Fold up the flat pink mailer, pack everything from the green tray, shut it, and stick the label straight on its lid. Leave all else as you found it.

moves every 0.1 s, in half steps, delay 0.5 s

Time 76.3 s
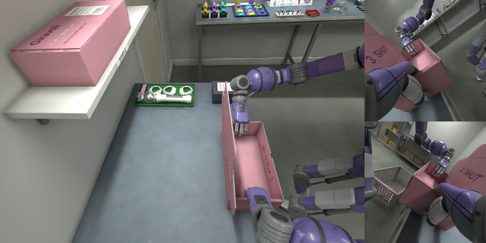C546 R559680400498598482493482402003t515543619i522561624m505562624r487562621e628637449 L553677313500600509493509401018t516466622i522434625m504432624r487431621e617642268

L497500499t500497500i500501500r500504500
L499500498502500499500t501490499i500505499m500502500r500506500
L499500496504500499500t500498500i500503500r500502500
L499500496508500497500t500496500i500505500m500505500r500505500
L499500498512500498500t499498500i500504500m500505500r500504500
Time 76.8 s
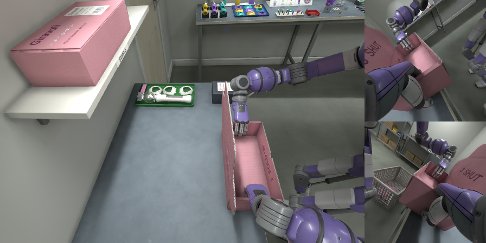C546 R559680400498598482493482402003t515543619i522561624m505562624r487562621e628637449 L553677313499600495493495400035t515479624i521429626m504429625r487428621e615640267

L499500498515500499500i500504500m500505500r500505500
L499500498515500499500t500497500i500505500m500505500r500505500
L499500498516500499500t500497500i500504500m500505500r500505500
L499500498516500499500t500497500i500505500m500505500r501500500
L497500497516500499500t500497500i500501500m500502500r500499500
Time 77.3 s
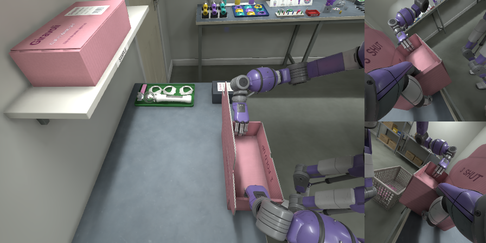C546 R559680400498598482493482402003t515543619i522561624m505562624r487562621e628637449 L553677313500600501493501400024t515473624i521434625m504433625r487434622e616640267

L496500495516500499500t500497501i500499500m500499500
L499500496515500499500t500497500
L499500498508500499500t500496500
Lt500495500
L498500501500500500500
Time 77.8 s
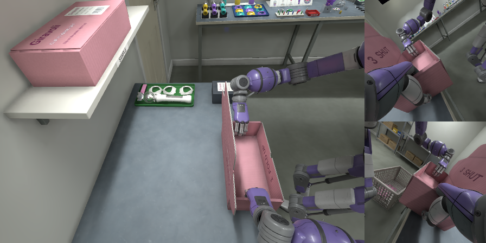C546 R559680400498598482493482402003t515543619i522561624m505562624r487562621e628637449 L553677313501599515493515401015t515468624i521438626m504438626r488437622e618643269

Lt500496500
Lt501492497i500507498m500504498r500503499
Lt502479491i499514495m500508497r501504498
Lt504468483i499520492m500511495r501506498
Lt504468483i499520492
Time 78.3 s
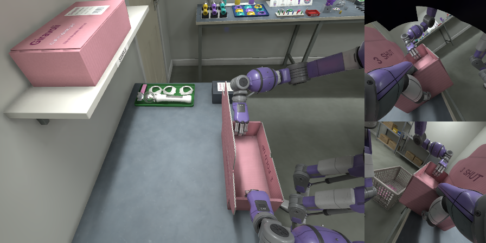C546 R559680400498598482493482402003t515543619i522561624m505562624r487562621e628637449 L553677312502597522493522403012t515464625i521436626m504436626r487436622e618643269

L498506501
L499516503498500501500t504471485i499516494r500504499
L499522503496500499500
L501526502496500499500
L501534504496500499500i498517493
L501542504493498498500
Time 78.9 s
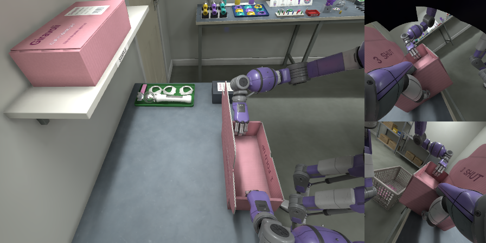C546 R559680401498598482493482402003t515543619i522561624m505562624r487562621e628637449 L553677312501598522493522403004t515459623i522441624m504440624r488439621e618643269

L501544504
hold
L501530504499500498500
hold
hold
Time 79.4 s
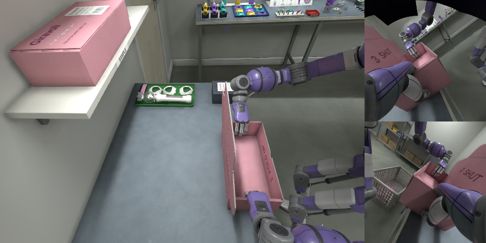C546 R559680400498598482493482402003t515543619i522561624m505562624r487562621e628637449 L553679312500598519492519402003t516458622i521440625m504439624r488439621e618643269

R503508503t504516493i498486494 L501520502t503475488i499516494r500504499
R503502503t503512496i498488496m500495498 L501512502t503479490i499514495m500507498r500503499
R503496503t503510496i499490496 L500502500t502482492i500513496m500506499
R503490503t503508497i500491497m500496498r501497499 L500494500t502483493i500511496m500505498
R501486504t503507497i500492497 L499486498t502485494
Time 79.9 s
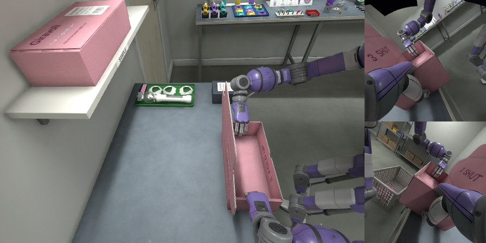C546 R559680400498598482493482402003t515543619i522561624m505562624r487562621e628637449 L553680312500598518492518402003t516458622i521440625m504439624r488439621e618644270

R499482503t502506498m500497498 L499480496t502486494i499511496r501503499
Ri500493498m500497499 L501486496t502487495i500510497m501505498
Rt502505499r500498499
Rt502506499i499492498m500495499 Lt501488495r500503499
hold
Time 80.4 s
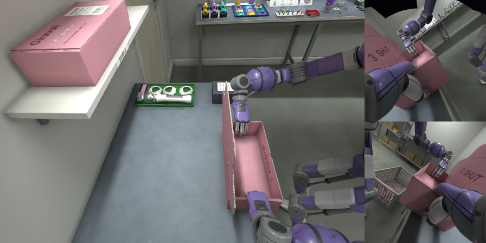C546 R559679401499599483493483402004t515543620i521562625m505562624r488562622e629637450 L553679312501598517492517402004t515458623i521439625m504438625r487438622e618643269

Ri499491497 L499500496 B501500501
Rt501507498i500490497m500494498 B505498507
B513494519
B522489534
R498500507 Lt501489496i499510497 B532485548
L498500501 B540481560
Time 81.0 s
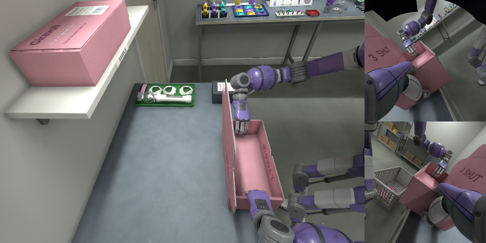C546 R559677401499599483493483402005t515543621i521562625m504563625r488563622e628637450 L553677311501599517492517402004t516458623i521439625m504438625r487438622e618642269

B546479567
B550478573
B552478576
B552478577
B550479575
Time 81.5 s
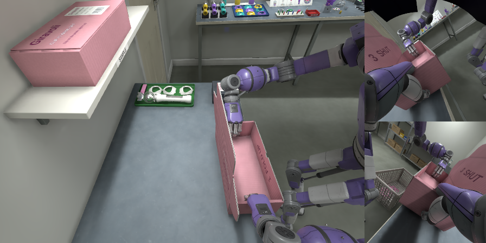C546 R546677397501599483507483402004t515543621i521562625m504562625r488563622e608637455 L552677308499599517506517402005t516458623i521439625m504438625r487438622e622642274

B546480569
B540482560
B533485549
B524489536
B514494521
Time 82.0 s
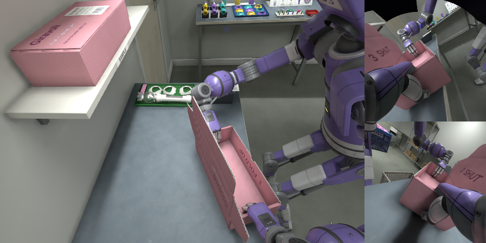C546 R521677385506598484533483407004t515543621i521562625m504562625r488563622e565637457 L551677300494599516532517407005t516458623i521439625m504438625r487438622e627642286

Rt501507497i499491497r500498500 Lt502489495
hold
hold
Lt502489496
hold
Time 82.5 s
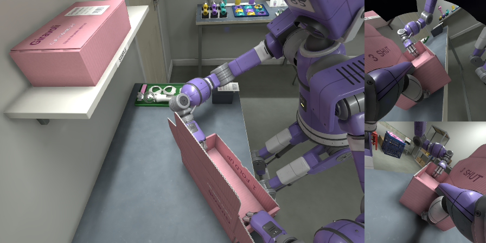C546 R508677374509598485547483414004t515543621i521562625m504562625r488563622e540637453 L550677296492599515547517413005t516458623i521439625m504438625r487438622e629642294

hold
hold
R487500530500506500500 L471500520500506500500
R474500560500512500500 L440500541500512500500
R464500575498514501500t501508497m500494498 L424498551500514500500
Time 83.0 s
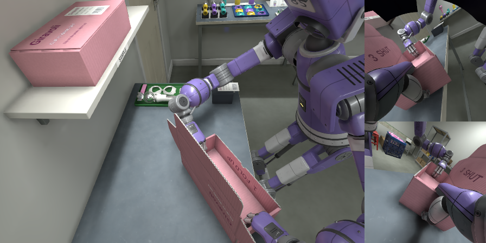C546 R508677374509599485547483414004t515543621i521562625m504562625r487563622e540637453 L551677295492599515547517413005t516458623i521439625m504438625r487438622e629642294

R464500575497514499500 L423498554501514502500
R466498573500514500500 L424500551501514502500
R468498574500516500500 L424498551501514502500
R468500572500516500500 L423498552500514500500
R468500572500514500500 L425500553500512500500
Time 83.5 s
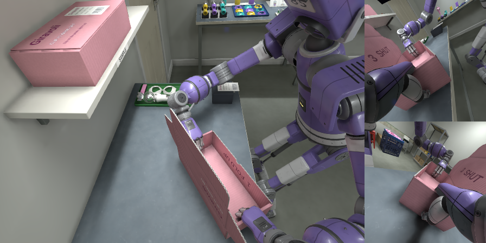C546 R504677383507599485542483411004t515543621i521562625m504562625r487563622e541637459 L541677302493599515540517410005t516459623i521439625m504439625r487438622e620643292

R466500573500514500500 L423500554501512502500
R466500573500516500500 L421500554501514502500
R469500570498516501500 L425498553501514502500
R469498570498514501500e505484532 L425498553501514502500
R467500570500514500500 L424498556501512502500
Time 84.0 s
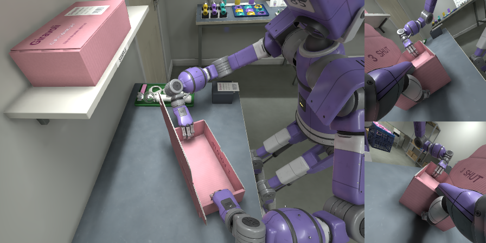C546 R496677401505599484530483406004t514543621i521562625m504562626r487563622e544635470 L522677316496599516529517406005t516458623i521439625m504439625r487438622e599644293

R467500570500516500500 L422498556501512502500
R469500570500516500500 L422500556501514502500
R469500565500514500500 L427500552501514502500
R480506541500508500500 L456504532
R491512518t501509497m500493497 L482510508
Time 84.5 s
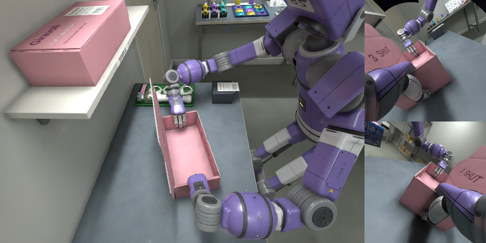C546 R487677419503599483517483403004t514543621i521562625m504562626r487563622e545632478 L502677331497598517516517403005t516458623i521439626m504438625r487438622e575644302

R499514504 L497516497
R501514502 L501514496500500500500
R501510502 L501510496
hold
hold
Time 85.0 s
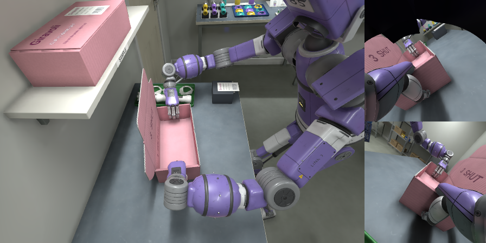C546 R481679431502599483508483402004t514543621i521562625m504562626r487563622e545630480 L488678342499598517507518402005t516458623i521439626m504438625r487438622e559639312

R498500501 L498500501500500500500
hold
hold
L501502497
hold
R500500500500500500500 L500500500500500500500
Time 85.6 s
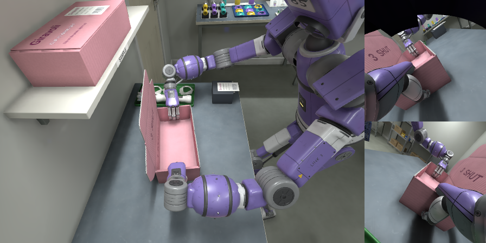C546 R482680431501599483508483402004t514543621i521562625m504562625r487563622e545631480 L488680342499598517507517402005t516458623i521439625m504438625r487438622e559639313

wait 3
Rt501507497i500494499m501495498r500499500 Lt501491497i499507498m500504499r500501500
Rt500502499i500498499m500498499 Lt500497499i500502499m500501499
Rt500499500i500501500m500501500r500501500 Lt500501500i500499500m500499500r500499500
Rt500499500r500501500 Lt500501500i500499500r500499500
Rt500498500i500502500m500502500r500502500 Lt500502500i500498500m500498500r500498500
Rt500497500i500502500m500502500r500503500 Lt500502500i500498500m500498500r500497500
Rt500492501i500505500m500505500r500505500 Lt500509500i500495500m500494500r500494500
Rt501490502i500505500m500503500r500503499 Lt500510501i500494500m500494500r500496500
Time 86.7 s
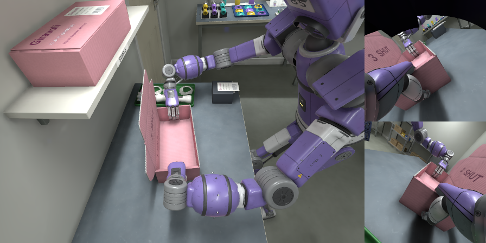C546 R481679431501599484508484402007t514542622i521564625m504563626r487564622e545630480 L488680342498599517507517402007t516460623i521438626m504437625r487437622e559639313

Rt501490502 Lt500510501i500494499m500496500r500498500
Rt501493502i500501500 Li500498500m500501500
R500496500t500493501i500501500m500501499r500501500 L500498500t499505500m500501500r500499500
R501478502i500499500 L501486497500498500500i500501500
R501458504t500496500i500500499m500502500r500502500 L502470493t500504500i501500500m500498500r500498500
R502446506t500497500i500501500m500502500r500502500 L502462493
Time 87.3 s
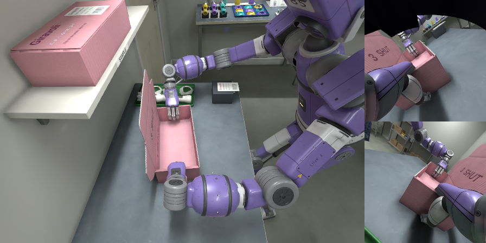C546 R481679431501599483508483402020t514533623i521569625m504568626r487568622e545630480 L488680342498598517507517402022t516468624i521432626m504431625r487432622e559639313

R501438504t500497500i500502500m500503500r500503500 L501458496t500503500i500498500m500498500r500498500
R499438503t500496500i500504500m500504500r500504500 L501460497
R499442503m500503500 L501460497t500503500i500497500m500497500r500497500
R501444504499502498500t500495500i500505500m500505500r500505500 L499460498i500498500
R503442508499506498500t500497500i500502500m500502500r500502500 L500460500t500503500i500497500m500497500r500497500
